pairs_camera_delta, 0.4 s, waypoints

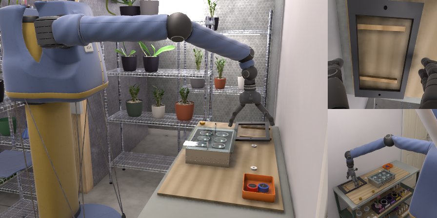R 449 76 1595, 9 97 23, -96 2 29, 152, tips 0 -104 169, 15 103 171, -15 103 171. Base. Camera 551, -1 -97 -26

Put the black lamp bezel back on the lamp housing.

position x=+3 y=+30 z=+7 rotation rx=+0.0 ry=+0.0 rz=-0.2 thumb thumb_x=+0 thumb_y=+1 thumb_z=+0 index index_x=+0 index_y=+0 index_z=+0 middle middle_x=+0 middle_y=+0 middle_z=+0 | base forward=+0 left=+0 turn_left=+0.0
